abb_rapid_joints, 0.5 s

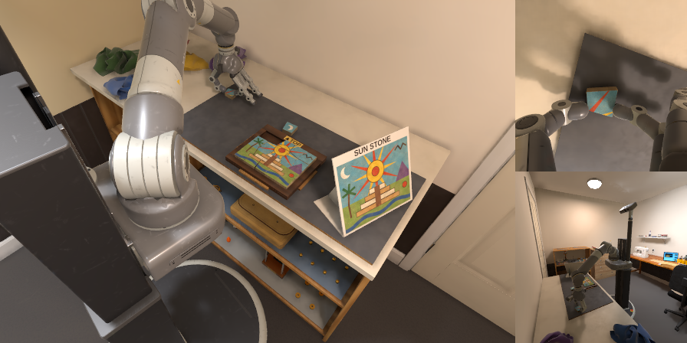R joints -53 66 -22 59 1 70 79, 595 472 827, 2 -4 -100, 41 -91 5, 35, tips 0 -31 158, 30 118 163, 0 28 160, -30 120 161. Torso joints 764. Base. Camera -64 -411 1570, 46 49 -74, 75 -66 3
MoveAbsJ [-53.0,66.0,-22.0,58.7,1.2,70.2,79.1], vmax, fine, tool0;
g_MoveTo 35.1;
Set_thumb [0.0,-30.8,157.7];
Set_index [30.3,118.3,162.5];
Set_middle [0.0,27.5,160.2];
Set_ring [-30.3,119.8,161.4];
Set_torso [763.8];
Set_base [0.0,0.0,0.0];

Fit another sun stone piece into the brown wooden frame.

MoveAbsJ [-53.1,61.7,-21.9,62.6,-0.1,70.2,75.8], vmax, fine, tool0;
g_MoveTo 20.0;
Set_thumb [0.0,-26.7,156.8];
Set_index [30.3,106.6,170.8];
Set_middle [0.0,21.2,157.8];
Set_ring [-30.3,108.3,169.8];
Set_base [-0.1,0.0,0.0];
